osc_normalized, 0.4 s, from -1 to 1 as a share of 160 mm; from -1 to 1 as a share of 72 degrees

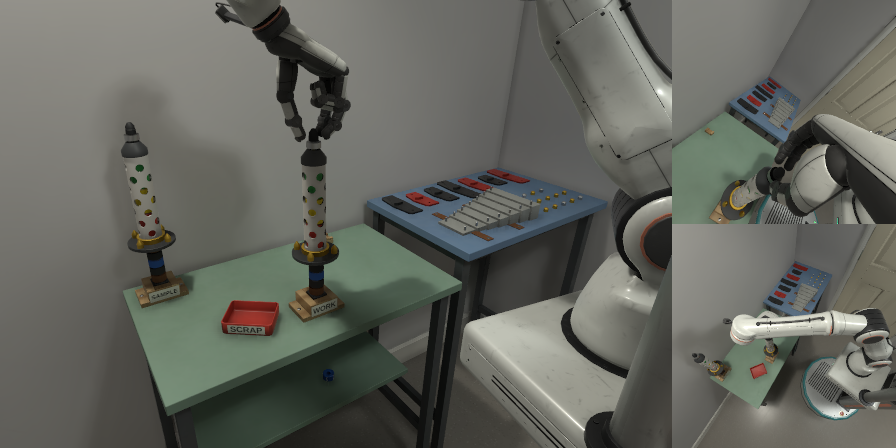R 574 277 1138, 1 -2 -100, 19 -98 2, 29, tips 22 42 176, 34 92 178, 9 92 178, -14 58 86, -31 56 80. Base. Camera -230 553 1330, 84 -34 -42, -38 -93 0

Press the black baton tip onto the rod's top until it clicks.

[-0.064, 0.005, 0.206, 0.000, 0.000, 0.000, 0.37, -0.001, -0.061, 0.003, 0.000, 0.059, 0.000, 0.000, 0.064, 0.001, 0.001, -0.006, 0.032, 0.004, 0.001, 0.009, 0.000, 0.000, 0.000]
